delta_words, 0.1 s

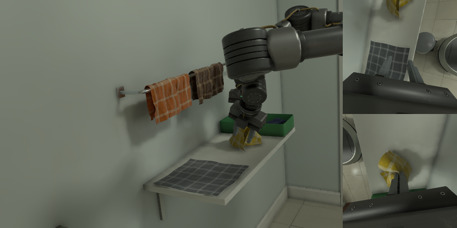R 241 397 1427, -15 98 9, -93 -17 32, 2. L 198 378 1158, -12 84 53, 75 43 -51, 42. Base. Camera 1339, -3 23 97, 99 12 0

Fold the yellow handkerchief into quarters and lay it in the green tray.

R left 12 down 18 near 17 cw 1 tipleft 1 open 3 L left 2 up 1 near 4 B500500500
